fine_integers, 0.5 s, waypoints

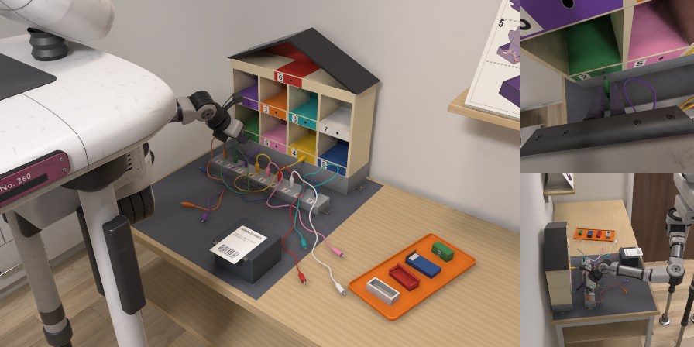R 841 240 82, 67 0 -74, -1 -100 0, 11. Base. Camera -218 -740 865, 64 55 -53, 64 -77 -2
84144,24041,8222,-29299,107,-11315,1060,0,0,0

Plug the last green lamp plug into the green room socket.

85384,24093,8216,-29289,160,-11395,36,3,0,0
